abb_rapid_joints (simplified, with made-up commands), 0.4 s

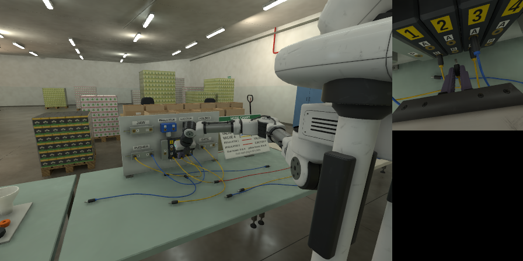R joints 33 97 -95 90 66 -68 64, 912 119 104, 57 0 -82, 1 -100 0, 13. Torso joints 613. Base. Camera -26 490 475, 87 -44 -21, -44 -90 1
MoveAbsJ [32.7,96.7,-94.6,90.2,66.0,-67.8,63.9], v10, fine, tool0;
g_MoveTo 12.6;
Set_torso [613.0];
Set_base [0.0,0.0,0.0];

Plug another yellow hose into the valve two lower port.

MoveAbsJ [31.1,95.7,-94.2,85.5,65.8,-66.4,61.1], v60, fine, tool0;
g_MoveTo 0.3;
